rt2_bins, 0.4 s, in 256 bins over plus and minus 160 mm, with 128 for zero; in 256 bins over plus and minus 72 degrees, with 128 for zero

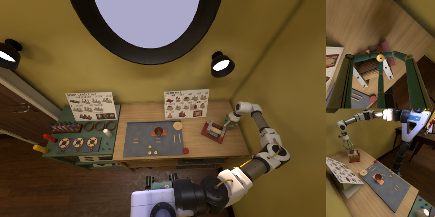R 500 -608 132, 0 0 -100, -100 -3 0, 20, tips 0 -16 198, 14 7 199, -14 9 198. Base. Camera 45 -20 1186, 54 -4 -84, -8 -100 -1

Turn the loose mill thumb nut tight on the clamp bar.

0 128 128 128 128 128 37 227 128 128 128 128 128 128 128 128 128 128 128 128
